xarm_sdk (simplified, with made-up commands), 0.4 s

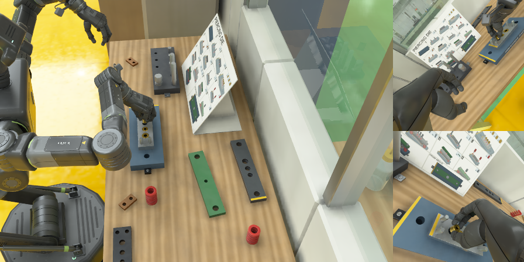R 484 -48 80, 0 0 -100, 97 -26 0, 9, tips 14 34 124, 24 58 126, 6 58 125, -10 42 56, -22 42 51. L 372 273 222, 0 0 -100, -90 43 0, 23, tips 15 -28 125, 24 -66 125, 7 -66 125, -10 -40 66, -21 -39 59. Base. Camera 384 -1108 1163, 19 65 -74, 97 -26 1
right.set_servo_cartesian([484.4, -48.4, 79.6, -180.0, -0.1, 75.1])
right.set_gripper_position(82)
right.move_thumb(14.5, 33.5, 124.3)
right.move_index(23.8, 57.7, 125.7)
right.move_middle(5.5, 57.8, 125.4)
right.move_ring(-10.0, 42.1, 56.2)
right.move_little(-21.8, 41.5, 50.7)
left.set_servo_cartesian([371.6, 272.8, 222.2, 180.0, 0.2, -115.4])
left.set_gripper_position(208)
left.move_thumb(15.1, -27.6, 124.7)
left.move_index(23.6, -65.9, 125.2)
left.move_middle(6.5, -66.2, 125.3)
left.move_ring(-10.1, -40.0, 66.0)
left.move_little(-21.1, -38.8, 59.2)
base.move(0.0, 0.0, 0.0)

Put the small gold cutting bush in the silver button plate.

right.set_servo_cartesian([482.7, -51.0, 80.4, -180.0, -0.1, 75.1])
right.set_gripper_position(0)
right.move_thumb(15.2, 48.4, 119.4)
right.move_index(22.3, 50.4, 122.4)
right.move_middle(5.4, 50.5, 122.2)
right.move_ring(-10.1, 42.3, 56.0)
right.move_little(-21.3, 41.1, 51.5)
left.set_servo_cartesian([371.6, 272.8, 222.2, 180.0, 0.3, -115.4])
left.set_gripper_position(209)
left.move_thumb(14.7, -28.4, 124.7)
left.move_index(24.0, -66.5, 125.3)
left.move_middle(6.4, -66.7, 125.3)
left.move_ring(-10.2, -40.1, 65.7)
left.move_little(-20.8, -38.8, 59.2)
